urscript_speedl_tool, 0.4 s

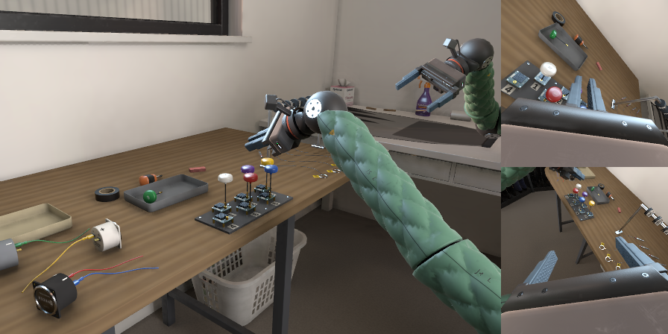R 458 143 1085, -82 53 -22, -47 -38 80, 110. L 10 238 898, -69 46 55, 34 -46 82, 13. Camera 414, 1 31 95, 100 -2 0

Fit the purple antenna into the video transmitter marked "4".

speedl(in_tool([0.000, 0.000, 0.000, 0.00, 0.00, 0.00]), a=5) # right
rq_move(0) # right
speedl(in_tool([-0.155, -0.031, -0.047, -0.10, 0.35, 0.87]), a=5) # left
rq_move(226) # left
